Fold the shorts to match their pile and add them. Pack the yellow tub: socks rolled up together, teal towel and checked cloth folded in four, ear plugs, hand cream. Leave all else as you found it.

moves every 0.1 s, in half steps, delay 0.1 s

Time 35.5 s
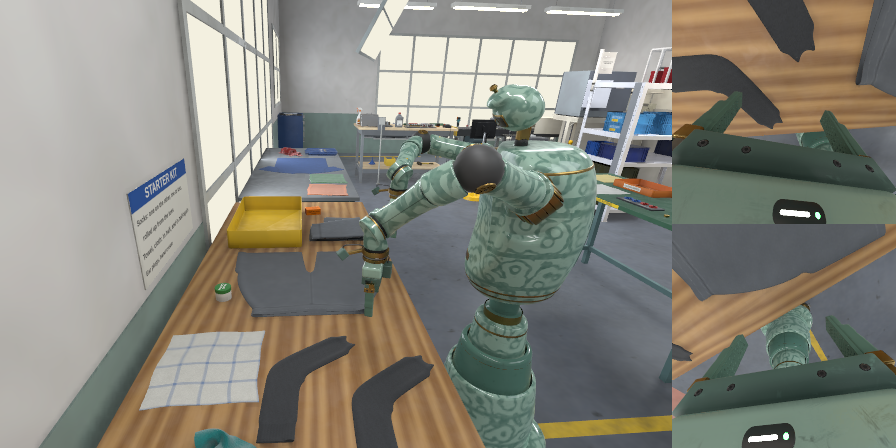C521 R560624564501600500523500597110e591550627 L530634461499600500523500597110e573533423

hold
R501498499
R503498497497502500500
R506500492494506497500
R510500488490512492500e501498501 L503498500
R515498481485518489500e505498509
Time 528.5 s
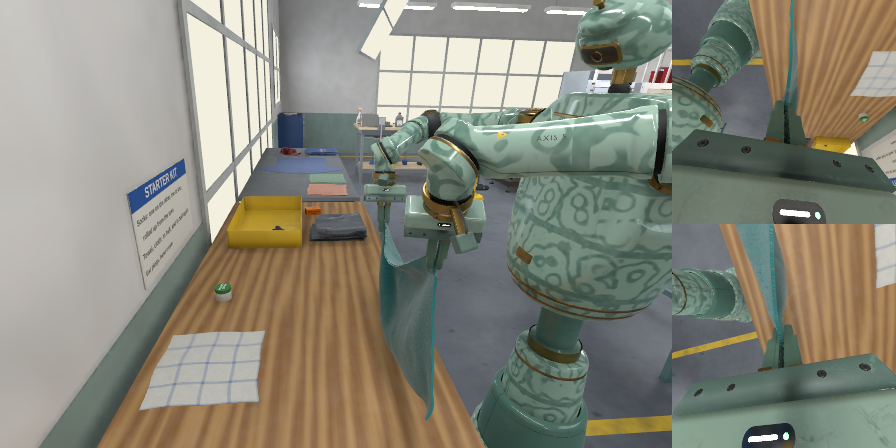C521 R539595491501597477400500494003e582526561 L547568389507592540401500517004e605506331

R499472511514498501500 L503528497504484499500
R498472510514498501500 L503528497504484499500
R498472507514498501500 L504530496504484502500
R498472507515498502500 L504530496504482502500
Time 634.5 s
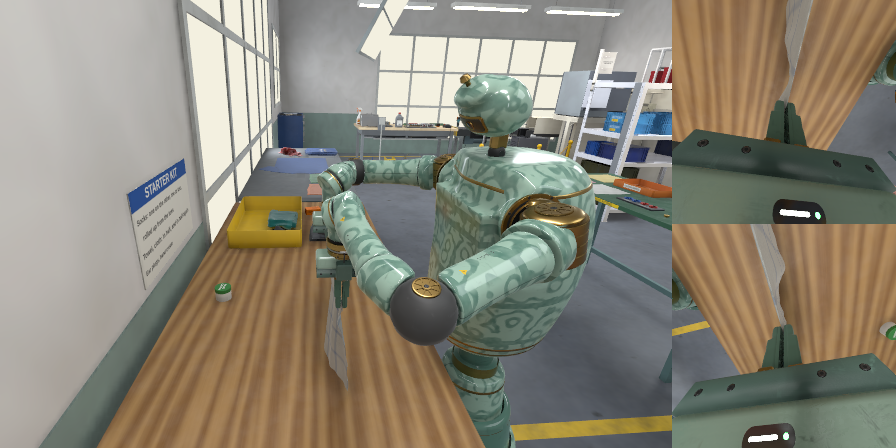C521 R504612483500600499400500491003e520566553 L509612424500600501600500509003e536570358

L501500499
hold
hold
hold
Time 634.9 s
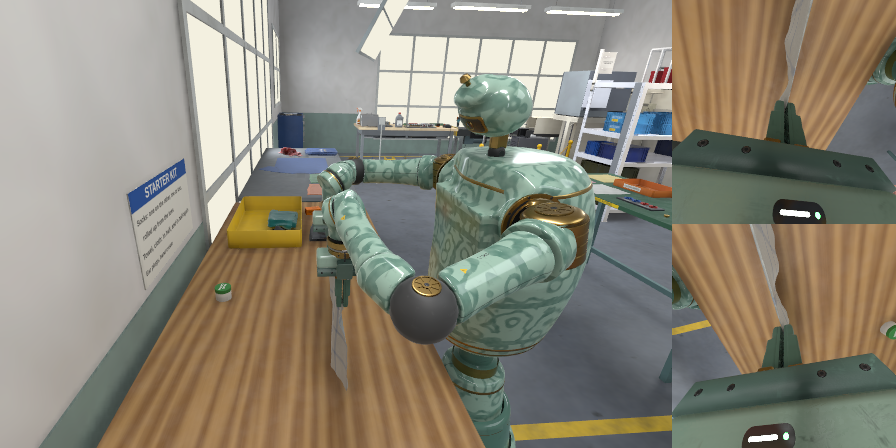C521 R504612482500600500400500491003e520565553 L509612424500600501600500509003e536569358

hold
R501500501
hold
hold
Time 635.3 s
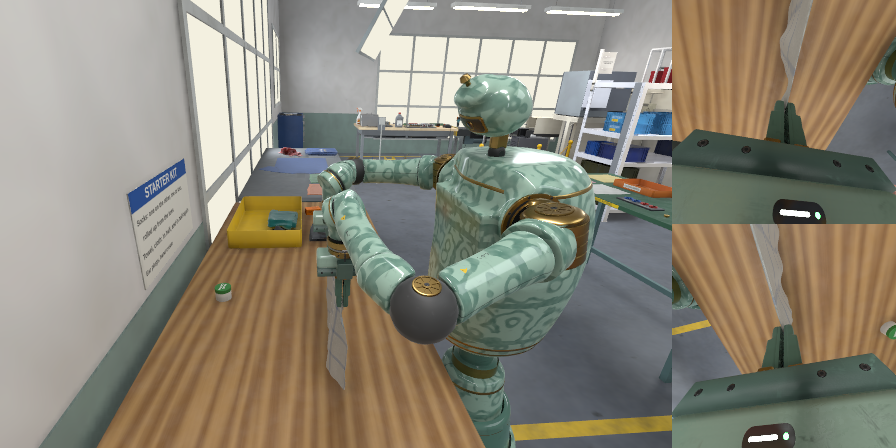C521 R504612482500600500400500491003e520565553 L509612424500600501600500509003e536569358

hold
hold
hold
hold
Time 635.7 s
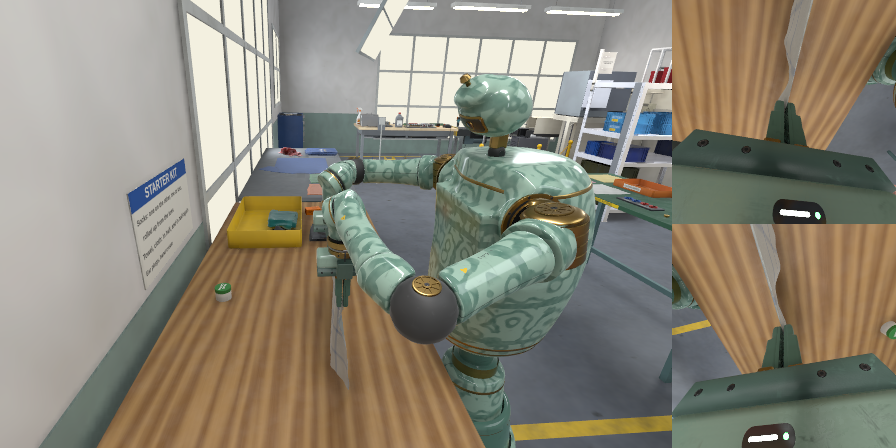C521 R504612483500600500400500491003e520565553 L509612424500600501600500509003e536569358

hold
hold
hold
hold
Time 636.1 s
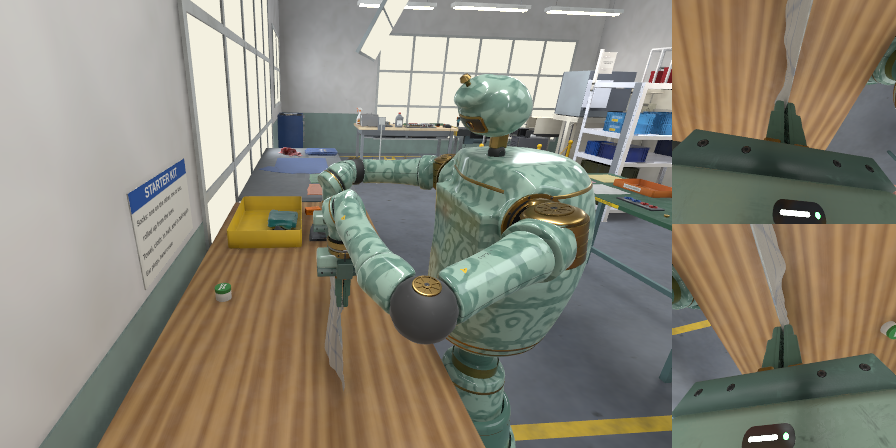C521 R504612483500600500400500491003e520565553 L509612424500600501600500509003e536569358

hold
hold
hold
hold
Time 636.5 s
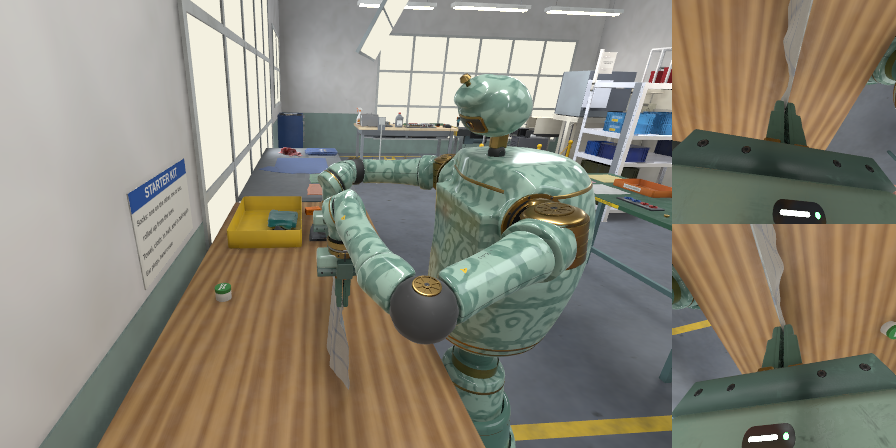C521 R504612483500600500400500491003e520565553 L509612424500600501600500509003e536569358

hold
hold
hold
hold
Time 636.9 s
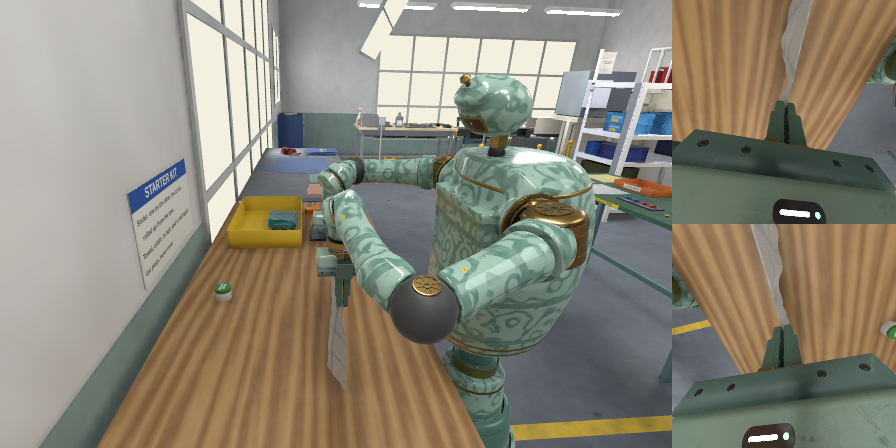C521 R504612483500600500400500491003e520565553 L509612424500600501600500509003e536569358

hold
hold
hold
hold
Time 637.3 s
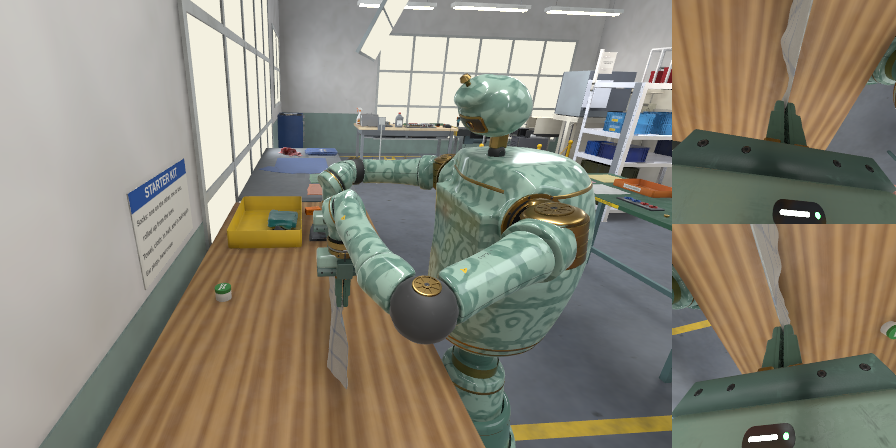C521 R504612483500600500400500491003e520565553 L509612424500600501600500509003e536569358

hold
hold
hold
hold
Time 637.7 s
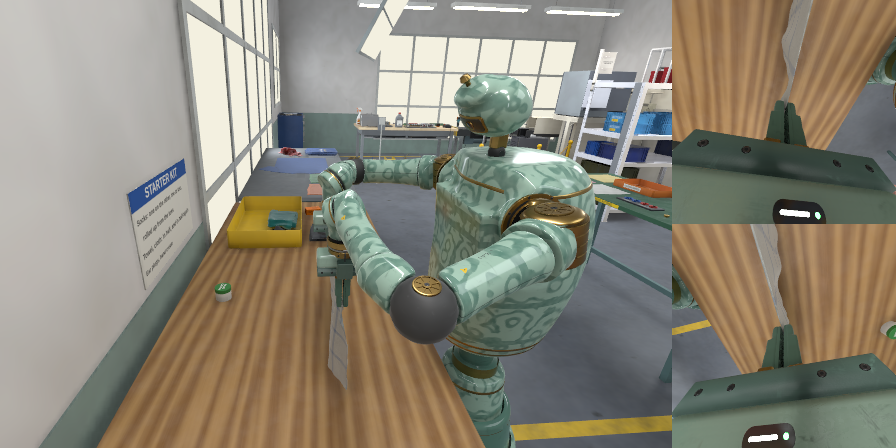C521 R504612483500600500400500491003e520565553 L509612424500600501600500509003e536569358

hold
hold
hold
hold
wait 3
